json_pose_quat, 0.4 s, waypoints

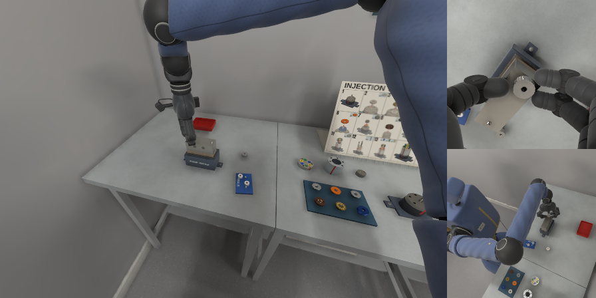R 620 156 118, 0 0 -100, 93 36 0, 27, tips 0 -26 158, 15 24 160, -15 24 160. Base. Head 3 40. Camera 141 3 479, 76 4 -65, 5 -100 0
{"arm": {"position": [0.620, 0.156, 0.118], "rotation": [0.002, 0.564, 0.826, 0.001], "gripper": 0.027, "thumb": [0.000, -0.026, 0.158], "index": [0.015, 0.024, 0.160], "middle": [-0.015, 0.024, 0.160]}, "base": [0.000, 0.000, 0.000], "head": [0.053, 0.701]}

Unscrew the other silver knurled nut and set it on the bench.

{"arm": {"position": [0.621, 0.156, 0.119], "rotation": [0.001, 0.536, 0.844, 0.001], "gripper": 0.016, "thumb": [0.000, -0.019, 0.158], "index": [0.015, 0.020, 0.160], "middle": [-0.015, 0.019, 0.160]}, "head": [0.055, 0.701]}
